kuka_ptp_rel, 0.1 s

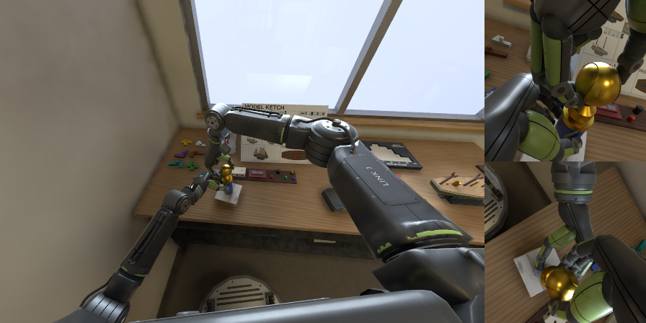R joints 84 5 -91 66 91 -80 -39, 501 19 184, 8 -47 -88, -15 87 -48, 35, tips 15 22 124, 23 72 125, 6 71 125, -10 42 56, -22 41 51. L joints 10 18 -27 103 31 -41 55, 499 26 106, 15 -80 -59, -98 -17 -1, 33, tips 16 -23 124, 21 -71 125, 4 -70 125, -12 -65 122, -28 -67 110. Torso joints 461. Base. Head -5 48. Camera 102 -6 669, 67 -6 -74, -9 -100 0

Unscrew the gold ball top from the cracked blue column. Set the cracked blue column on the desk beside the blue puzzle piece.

R: PTP_REL {A1 0.53, A2 -0.45, A3 -1.02, A4 -0.28, A5 1.93, A6 -1.18, A7 -12.46}
R: GRIP(20.2)
L: PTP_REL {A1 -0.01, A2 0.00, A3 -0.01, A4 -0.06, A5 0.02, A6 0.07, A7 -0.03}
L: GRIP(17.8)
